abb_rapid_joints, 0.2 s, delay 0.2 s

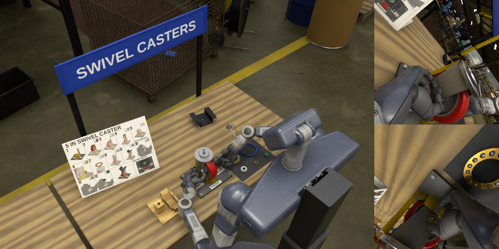R joints 59 61 -105 89 113 -49 98, 449 -49 77, 1 100 0, 9 0 -100, 15, tips 13 25 124, 15 67 125, 7 44 68, -9 40 60, -21 39 55. L joints 94 24 -114 91 108 -36 11, 449 31 76, 0 -100 0, -96 0 27, 7, tips 17 -31 107, 19 -61 108, 6 -45 63, -10 -43 56, -22 -42 51. Torso joints 571. Base. Camera -301 733 1472, 54 -44 -72, -63 -77 -1
T_ROB_R: MoveAbsJ [59.4,61.1,-105.5,89.3,113.4,-48.6,98.5], vmax, fine, tool0;
T_ROB_R: g_MoveTo 15.5;
T_ROB_R: Set_thumb [13.2,25.0,124.3];
T_ROB_R: Set_index [15.3,66.7,125.1];
T_ROB_R: Set_middle [6.5,44.1,68.0];
T_ROB_R: Set_ring [-9.4,39.7,60.0];
T_ROB_R: Set_little [-21.4,39.0,54.6];
T_ROB_L: MoveAbsJ [94.5,23.7,-113.5,90.6,107.7,-36.3,10.8], vmax, fine, tool0;
T_ROB_L: g_MoveTo 6.6;
T_ROB_L: Set_thumb [17.3,-31.2,106.7];
T_ROB_L: Set_index [18.7,-60.9,108.0];
T_ROB_L: Set_middle [6.3,-44.7,63.0];
T_ROB_L: Set_ring [-10.2,-42.6,55.9];
T_ROB_L: Set_little [-21.9,-41.8,50.6];
Set_torso [571.3];
Set_base [0.0,0.0,0.0];

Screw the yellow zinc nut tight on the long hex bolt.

T_ROB_R: MoveAbsJ [78.7,43.6,-112.0,95.9,102.1,-29.7,54.4], vmax, fine, tool0;
T_ROB_R: g_MoveTo 16.8;
T_ROB_R: Set_thumb [15.2,25.0,124.3];
T_ROB_R: Set_index [15.3,68.7,125.1];
T_ROB_R: Set_middle [6.5,44.1,70.8];
T_ROB_R: Set_ring [-10.0,39.7,64.5];
T_ROB_R: Set_little [-21.6,39.0,57.9];
T_ROB_L: MoveAbsJ [94.2,23.5,-113.4,90.5,107.7,-36.3,10.8], vmax, fine, tool0;
T_ROB_L: g_MoveTo 0.0;
T_ROB_L: Set_thumb [16.9,-35.4,104.5];
T_ROB_L: Set_index [19.1,-53.7,104.3];
T_ROB_L: Set_middle [6.3,-44.8,63.1];
T_ROB_L: Set_ring [-10.6,-42.2,56.5];
T_ROB_L: Set_little [-21.5,-41.9,50.5];
